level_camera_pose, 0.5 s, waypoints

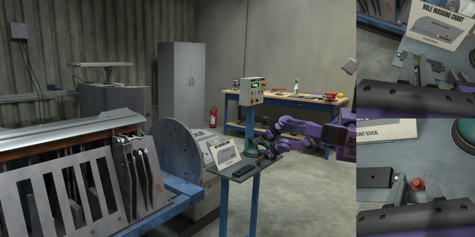R 546 675 1669, -61 67 44, 58 0 81, 34. L 459 482 1480, -63 64 44, 58 0 82, 11. Base. Camera 710, 0 22 97, 100 0 0
R637669667439567544558500581034 L615621620437564544558500582011 B500500500

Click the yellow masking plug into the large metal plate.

R637663667439567543558500581000 L615621620437564544558500582000
